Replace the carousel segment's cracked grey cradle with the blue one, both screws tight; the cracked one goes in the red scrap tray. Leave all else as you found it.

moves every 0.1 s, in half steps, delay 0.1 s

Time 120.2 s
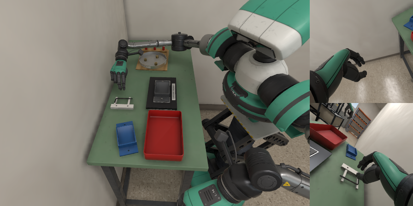C544 R459655430498591459495459409013t515533624i524561625m506561626r490540566l479539560e538624497 L527631284500600500596500528021t515471624i524435625m506435625r490460566l478461560e630603267

R492546502
R501522502
hold
hold
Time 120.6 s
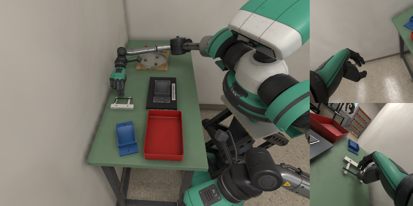C544 R458663431498591459495459409013t515533624i524561625m506561626r490540566l479539560e536628494 L528631284500600500596500528021t515471624i524435625m506435625r490460566l478461560e630603267

hold
R500500500
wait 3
R501504497
R500512496
R500518496
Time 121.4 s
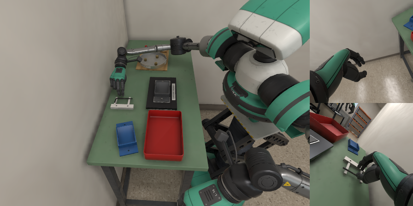C544 R458664431498591459495459409013t515533624i524561625m506561626r490540566l479539560e536628494 L528631284500600500596500528021t515471624i524435625m506435625r490460566l478461560e630603267

R500522496
R501524497e498502496
R501524497
R500516500
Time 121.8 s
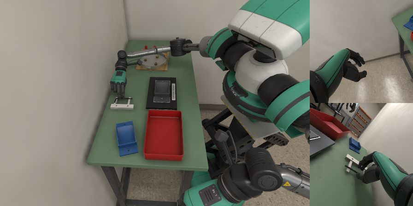C544 R458669430498591459495459409013t515533624i524561625m506561626r490540566l479539560e536629493 L527631284500600500596500528021t515471624i524435625m506435625r490460566l478461560e630603267

R500512500
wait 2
Rt499498501
Rt499497501
hold
Rt499496501
Rt499500501i500498501m500497500
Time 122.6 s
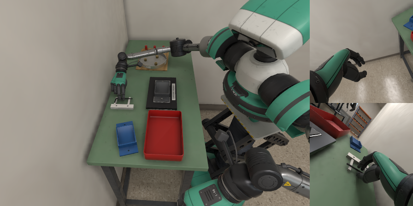C544 R458671430498591459495459409011t516535624i524561625m506561626r490540566l479539560e536630492 L528631284500600500596500528021t515471624i524435625m506435625r490460566l478461560e630603267

Rt499503501i500496501m500494500
Rt499504500i500495500
Rt500505500i500493500m500494500
R500504500t500500499i500493500m500499500
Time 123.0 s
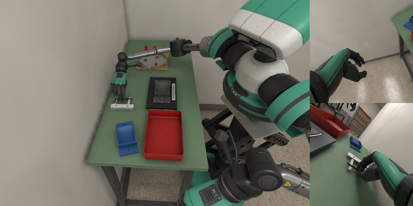C544 R458671430498591459495459409004t515538625i524557626m507556626r490540566l479539560e536630492 L528631284500600500596500528021t515471624i524435625m506435625r490460566l478461560e630603267

Rt500502499i499498499m500498499
Rt500503499r500501498l500501498
hold
Rr500500498l500500498
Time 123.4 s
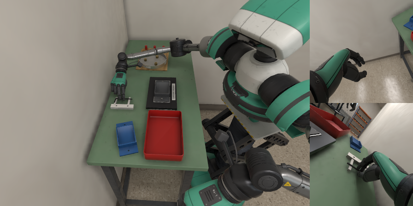C544 R458671430498591459495459409003t515538624i524556626m507555626r490540565l479539559e536630492 L528631284500600500596500528021t515471624i524435625m506435625r490460566l478461560e630603267

Rr500500498l500500498
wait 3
R500498500t500503499i500497499m499497498r500501499
R500494500l500500499
R500486500t500504499r499501498
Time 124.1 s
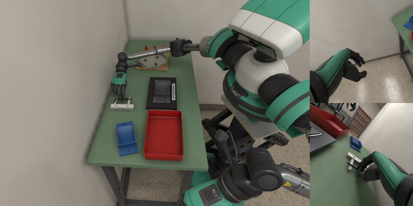C544 R458671430498591459495459409003t515538624i524557626m507556626r490540563l479540557e536630492 L528631284500600500596500528021t515471624i524435625m506435625r490460566l478461560e630603267

R502480499m500498499
R502484499
hold
hold
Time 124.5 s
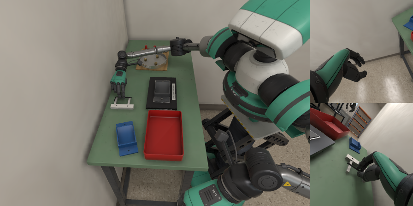C544 R458668430498591460495459409002t515538625i524556625m506555625r490541561l478540556e536629493 L528631284500600500596500528021t515471624i524435625m506435625r490460566l478461560e630603267

hold
R500474500t501507498i499497499m500497499r500500499l501501499
R501452502m500496499r500501498l501501498
R501462502r500501497
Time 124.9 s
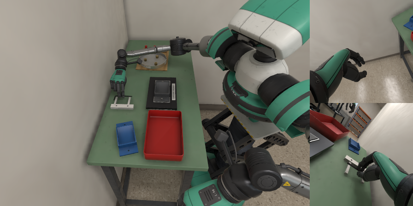C544 R457664430498591459495459409002t515539624i524556625m506556625r490541561l479540555e536628493 L527631284500600500596500528021t515471624i524435625m506435625r490460566l478461560e630603267

Ri499496499l500501498
hold
R500500500
R500496500
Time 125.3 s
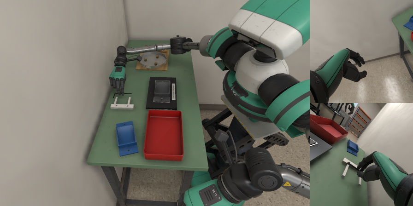C544 R458661430498591460495459409002t515539624i523556626m507555626r490542558l478541553e536627494 L528631284500600500596500528021t515471624i524435625m506435625r490460566l478461560e630603267

R502484499
R502472499
R500456500
R500446500
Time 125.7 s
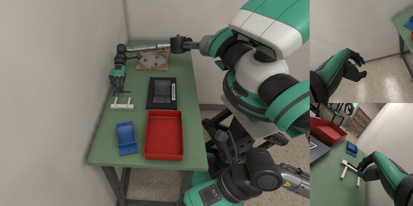C544 R458657430498591460495459409002t515539624i523556626m507555626r490542558l478541553e536626494 L528631284500600500596500528021t515471624i524435625m506435625r490460566l478461560e630603267

R502440499
R502444499e495478504
R500456500t500507498i500497499r500500499l500500499
R501472502
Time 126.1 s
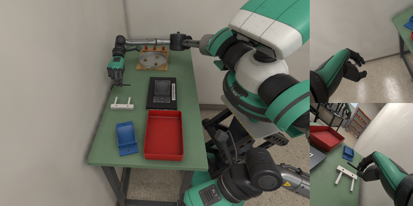C544 R458645429498591460495460409002t515539624i523556626m507555626r490542558l478541553e535622495 L528631284500600500596500528021t515471624i524435625m506435625r490460566l478461560e630603267

R500486500
hold
hold
hold
B499500496
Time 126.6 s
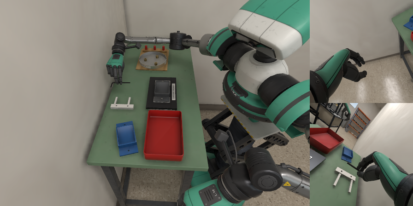C544 R458643429498591459495459409002t515539624i524556626m507555626r490542557l478541552e535621495 L528631284500600500596500528021t515471624i524435625m506435625r490460566l478461560e630603267

B496500484
B493501467
B489501452
R504496503 B486501441
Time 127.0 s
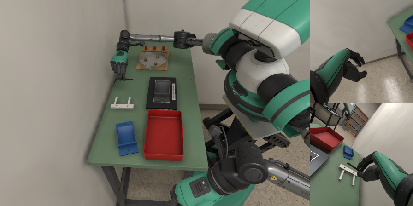C544 R462643440495591460489460409002t515539624i524556626m507555626r490542557l478541552e541621499 L522631290500600500598500521021t515471624i524435625m506436625r490460566l478461560e625603267

B485502435
B485502434
B486502439
B488502449
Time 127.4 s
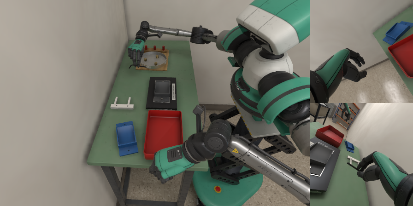C544 R480642470487591461471459413002t515539624i524556626m507555626r490542557l478541552e568621512 L510631311500600500600500502021t515471624i524435625m506435625r490460566l478461560e607603268

B492501462
R499500498 B496500479
hold
hold
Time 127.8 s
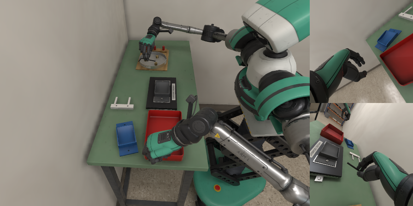C544 R491642483484591463464459416002t515539624i524556626m507555626r490542557l478541552e586621517 L506631322500600500600500493021t515471624i524435625m506436625r490460566l478461560e596603270

hold
hold
hold
hold
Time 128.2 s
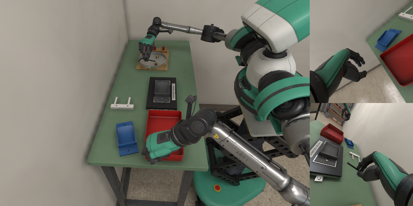C544 R491643483484591463464459416002t515539624i524556626m507555626r490542557l478541552e586621517 L506631322500600500600500493021t515471624i524435625m506436625r490460566l478461560e596603270

hold
R508494480515496495500
R518490456531490487500
R530490428551484482500
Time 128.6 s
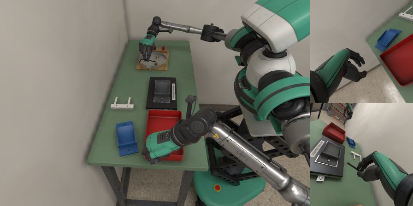C544 R492642480487594469465467413002t515539624i524556626m507555626r490542557l478541552e585620517 L506631322500600500600500493021t515471624i524435625m506436625r490460566l478461560e596603270

R540496407568478476500
R544498399578476478500
R544500399580478481500
R545506400577478485500e417466434
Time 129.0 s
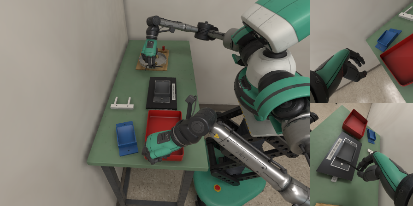C544 R501642462504598519478519404002t515539624i524556626m507555626r490542557l478541552e575615512 L506631322500600500600500493021t515471624i524435625m506436625r490460566l478461560e596603270

R542514408573480489500
R532534429557484494500
R523552451538488495500e466488457
R514552478518494496500e487492482
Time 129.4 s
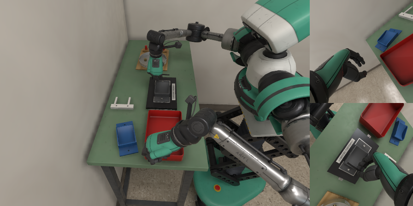C544 R509646447505577563493563423002t515539624i524556626m507555626r490542557l478541552e559610498 L506631321500600500600500493021t515471624i524435625m506436625r490460566l478461560e596603270

R505538496504498500500
R501522502
R500506500
hold
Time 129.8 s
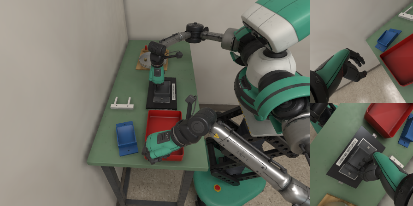C544 R510653446505574567495567426002t515539624i524556626m507555626r490542557l478541552e557610495 L506631322500600500600500493021t515471624i524435625m506436625r490460566l478461560e596603270

hold
hold
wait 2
R500506500
R501512497
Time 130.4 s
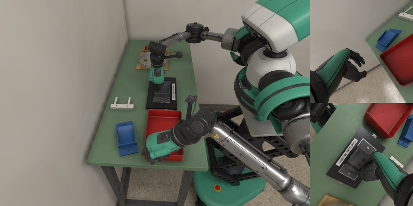C544 R510653445504574567495567426002t515539624i524556626m507555626r490542557l478541552e557610496 L506631322500600500600500493021t515471624i524435625m506436625r490460566l478461560e596603270

R502520495
R501522493500498500500
R502518495
R501512497
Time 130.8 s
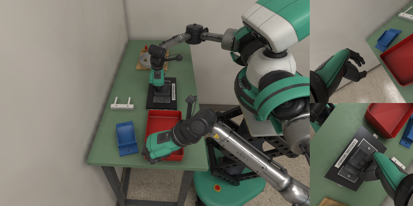C544 R510657444504574567495567426002t515539624i524556626m507555626r490542557l478541552e557612495 L506631322500600500600500493021t515471624i524435625m506436625r490460566l478461560e596603270

hold
R500502500
hold
hold
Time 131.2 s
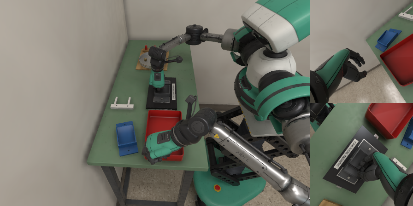C544 R510658444504574567496567426002t515539625i524556626m507555626r490542557l478541552e557612495 L506631322500600500600500493021t515471624i524435625m506436625r490460566l478461560e596603270

Rt501506498i499498499
Rt500502500i500499500m500499500
Rt500499500i500501500m500501500
Rt500499500i500502500m500502500
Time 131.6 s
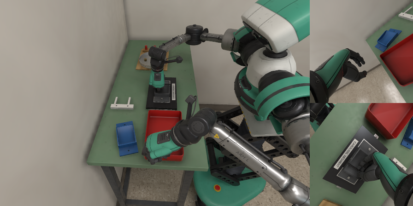C544 R510659444504574567496567426002t515538625i524555625m507555626r490542557l478541552e557612495 L506631322500600500600500493021t515471624i524435625m506436625r490460566l478461560e596603270

Rt500499500i500503500m500503500
Rt500498500i500503500m500503500
Rt500495500i500506500m500506500r500500501l500499501
Rt500493500i500507500m500508500r500500502l501498503
